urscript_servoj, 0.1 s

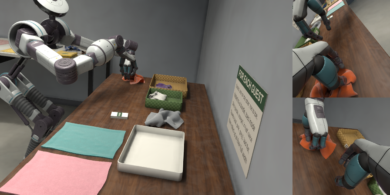R joints 110 38 -66 113 65 -76 30, 728 -6 908, 0 -1 -100, 77 64 -1, 40, tips 21 28 153, 30 88 155, 6 88 154. L joints 92 52 -51 108 93 -75 -30, 691 171 833, -1 1 -100, -22 98 1, 25, tips 21 -35 153, 30 -81 155, 6 -81 155. Torso joints 291. Base. Camera 1087 -1868 1402, -10 94 -33, 99 14 9
servoj([1.9116, 0.6667, -1.1495, 1.9693, 1.1290, -1.3282, 0.5302]) # right
rq_move(168) # right
set_thumb([0.021, 0.028, 0.153]) # right
set_index([0.030, 0.088, 0.155]) # right
set_middle([0.006, 0.088, 0.154]) # right
servoj([1.6032, 0.9141, -0.8875, 1.8911, 1.6149, -1.3034, -0.5269]) # left
rq_move(201) # left
set_thumb([0.021, -0.035, 0.153]) # left
set_index([0.030, -0.081, 0.155]) # left
set_middle([0.006, -0.081, 0.155]) # left
set_torso([0.291])
set_base([0.000, 0.000, 0.0000])

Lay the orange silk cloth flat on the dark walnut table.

set_thumb([0.021, 0.027, 0.153]) # right
set_index([0.030, 0.088, 0.154]) # right
servoj([1.5972, 0.9141, -0.8885, 1.8899, 1.6115, -1.2989, -0.5310]) # left
rq_move(200) # left
set_index([0.030, -0.080, 0.155]) # left
set_base([0.000, 0.000, 0.0003])
